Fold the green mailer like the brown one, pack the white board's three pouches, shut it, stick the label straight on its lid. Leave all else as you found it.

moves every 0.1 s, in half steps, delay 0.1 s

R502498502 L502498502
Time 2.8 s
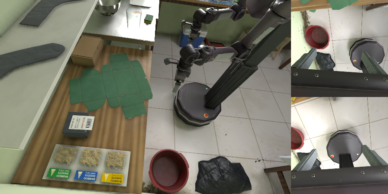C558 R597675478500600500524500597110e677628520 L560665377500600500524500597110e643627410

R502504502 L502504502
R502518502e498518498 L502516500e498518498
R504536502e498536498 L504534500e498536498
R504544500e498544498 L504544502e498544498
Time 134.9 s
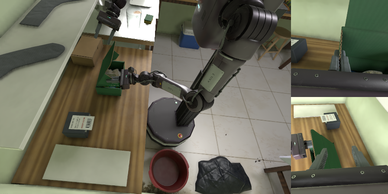C558 R454633408468565431405478522059e526569509 L460671380401516498498497600002e571628328

R502512492502494500500
hold
hold
R512514500500500502500
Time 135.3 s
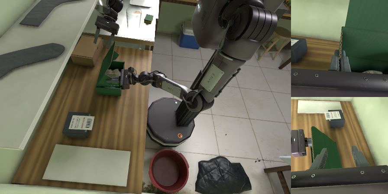C558 R454635408470566431404478520059e525569508 L460671380401516498498497600002e571628328

R524530498500498502500e504510502
R536536498500498494500e504508502
R542536498500500486500
R538542500500500480500
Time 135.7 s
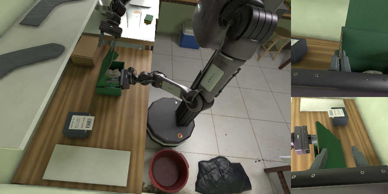C558 R460642407474567431404482519059e527571509 L460671380401516499498497600002e571628328

R534552500500500476500
R526560500502500476500
R514562500502500476500
R500560500502500476500
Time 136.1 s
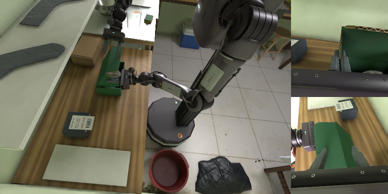C558 R465653407486570430402499519059e525575505 L461671380401515499498497600002e571628328

R492554500502500478500 L500502500500500496522
R492534500502500486500
hold
R500506500
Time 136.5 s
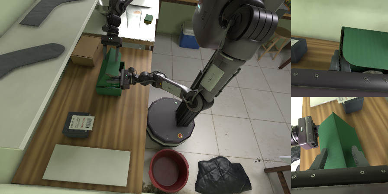C558 R463660407494571430402511519059e522578499 L460671380401516499498498600003e571628328

hold
hold
L508496498
L540490500
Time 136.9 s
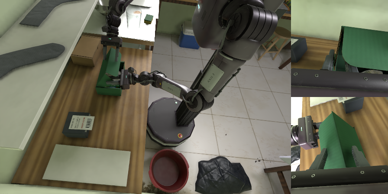C558 R463660407494571430402511519059e522578499 L461672380401517499498498600024e571628328

R502502500502500504495 L570488498498500500506
R504508500502500516500 L558490482486504498500
R506516502500500530491e518510522 L530494464474508496500
R508522502500500538500e522512526 L514498454468510496500
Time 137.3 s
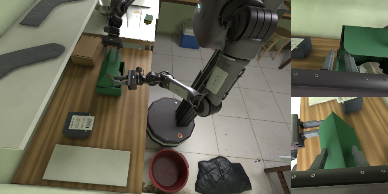C558 R464662407484570430402496518057e524579502 L472670375402519500502511599030e577626320

R508522502502500540489 L512500454466510496500
R508522502502500540500 L512500454466510496500
R512524502500500538500 L512500456466510496500
R514524502500500538500 L510500456468510496500
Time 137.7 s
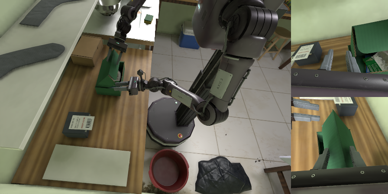C558 R466666407466563430407469517049e529583507 L474670365403522502511536593030e578621309

R516528502502500540497 L508502456468510496500
R518532502504500540509 L504502454466510496500e490470460
R520538502502498538503 L502504454466510496500e488470462
R520542502502498538500 L498504456468510496500
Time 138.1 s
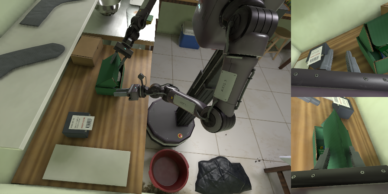C558 R470673407450551430419443515046e534590508 L475671355403526504519558580030e576614300

R518542502504498534500 L496506456468510496500
R512528504504500522500 L492506456468510496500
L488508456466510496500
L484510456466510496500
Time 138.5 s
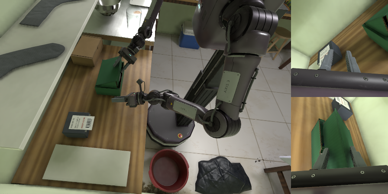C558 R472677407444546431428432514050e537596506 L472672346404529504525573563030e575608294

R500500504500500500500 L484512456468510496500
L480510456468510496500
L478510456466510496500
L478512458466510496500
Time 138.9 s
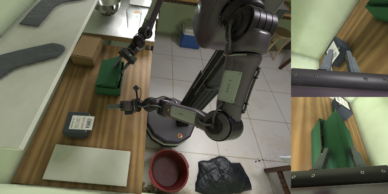C558 R472678407444546431428432514050e537596506 L468675336406533504531586541030e572604291

L478512456466510496500
L478512456466510496500
L478512458468510496500
L478510458468510496500
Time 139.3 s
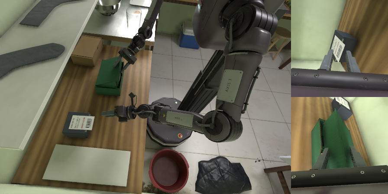C558 R472678407444546431428432514050e537596506 L461679325407536502536592512030e569602289

L480510460468508496500
L488506476480506498500
hold
L502498502
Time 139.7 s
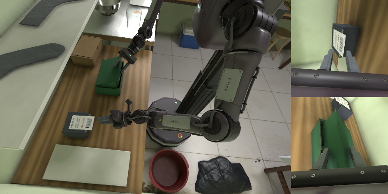C558 R472678407444546431428433514050e537596506 L459680320407537501537593499030e567601289

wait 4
L502498504
hold
hold
hold
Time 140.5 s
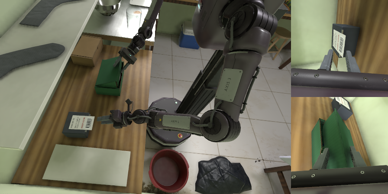C558 R472678407444546431427433514050e537596506 L459680321407537501537593500030e568601289

R506500500500502486508e490488500
R508500500498506472500
R510500500498506466500
R512500500498506464500
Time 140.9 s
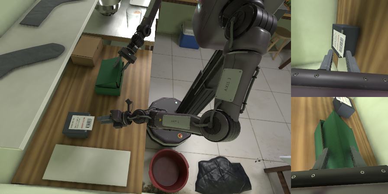C558 R473678407450554432418446517052e535593507 L459680321407537501537593500030e568601289

R510500500498504464500
R510502500498502466500
R512516500498502466500 L502498502
R512528500498502466500
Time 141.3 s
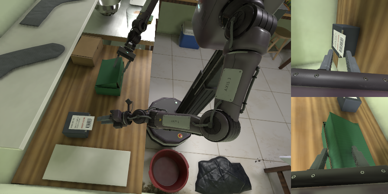C558 R475679407464564432407469521058e533591506 L459680321407537501537593500030e568601289

R510534500498500470500
R506536502500500476500e482506472
R506530502e486506478
R500512502500502496460
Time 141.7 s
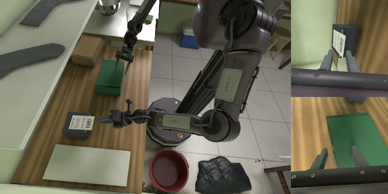C558 R476686406475568431403486521058e530592502 L459680321407537501537593500030e568601289

R492476508502508496460
R478442514504516494460
R466442518506524490500
R460462522508530488500
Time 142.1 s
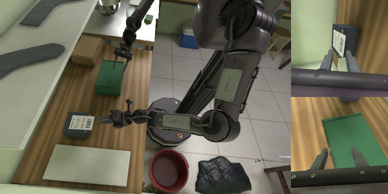C558 R471677410470572438407491535035e530588505 L459680321407537501537593500030e568601289

R458472522508534488460
R456474524508534488472
R458478526508532488500
R458476526508532488500e480484484
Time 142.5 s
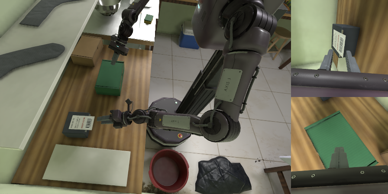C558 R462673414464578449416496554000e529586505 L459680321407537501537593500030e568601289

R460476524508534488500
R460476526508534488500
R460476526508534488500
R462478524508530488500
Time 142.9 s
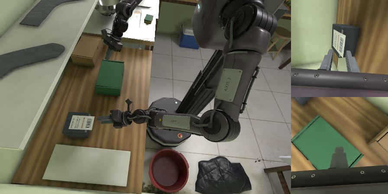C558 R453668420460584464433500574000e525583501 L459680321407537501537593500030e568601289

R478486514506518492500
hold
hold
hold
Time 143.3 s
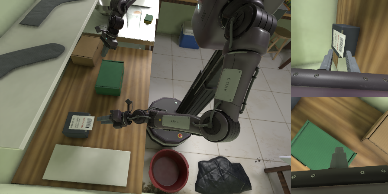C558 R450666421461587469439500579000e523582499 L459680321407537501537593500030e568601289

hold
hold
R502500504
hold
hold
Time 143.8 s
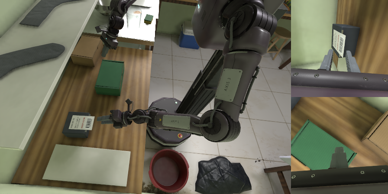C558 R450666422461587469439500579000e523582499 L459680321407537501537593500030e568601289

R504498502
hold
L500500502500500502500
L494508500500500514500
L488518500500498528500
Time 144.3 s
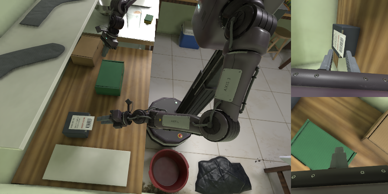C558 R450666422460587469439500579000e523582499 L458681321406533501533594500030e567603291

L484524500500498534500
L480522500498500536500
L474518500498500532500
L466512502498500524500
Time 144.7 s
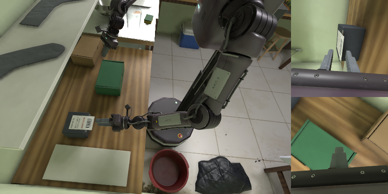C558 R450666422461587469439500579000e523582499 L452687321400506502506600500030e563618309

L460506500500500516500
L464504498500498510500
L482500498
hold
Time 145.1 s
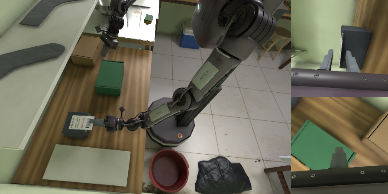C558 R450666422461587469439500579000e523582499 L445687321400500501500600501030e555624328

hold
L504498498500500498470
hold
hold
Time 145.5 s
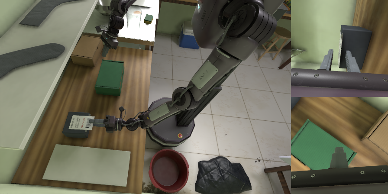C558 R450666422460587469439500579000e523582499 L446688321400501501501600500030e555623326

hold
hold
hold
hold
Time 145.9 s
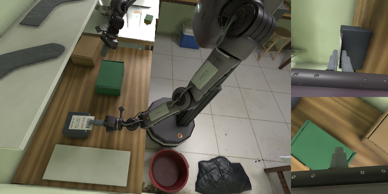C558 R450666422461587469439500579000e523582499 L445688321400501501501600500000e555623326

hold
L506494500
L512490500500500502500
L522482500
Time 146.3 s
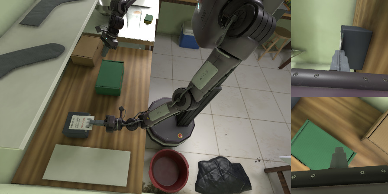C558 R450666422461587469439500579000e523582499 L446687321400500501500600500000e556623325

L528462500
L524442500
L522432504
L520430514
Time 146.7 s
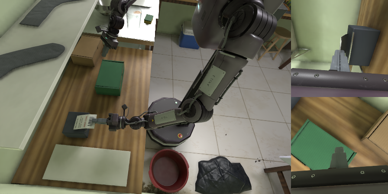C558 R450666422460587469439500579000e523582499 L452674321400500501500600500000e563616306

L520438538500502498500
L522450564500502494500
L522468586500502494500
L522486600500502494500
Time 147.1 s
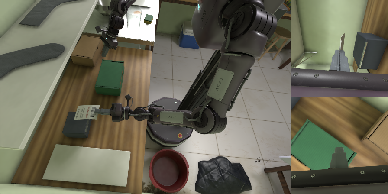C558 R450666422461587469439500579000e523582499 L456666332400504502504600500000e566611298

L522494606500500492500
L522496604500500492500e490522530
L522496604500502492500e486522534
L520496604500502492500
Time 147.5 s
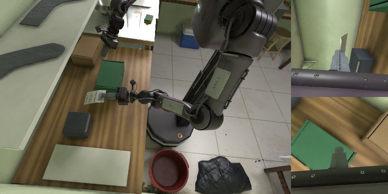C558 R450666422461587469439500579000e523582499 L460665355401511502511599500000e565615304

L520496602500502492500
L522498602500502492500
L522498604500502492500
L522502602500502494500
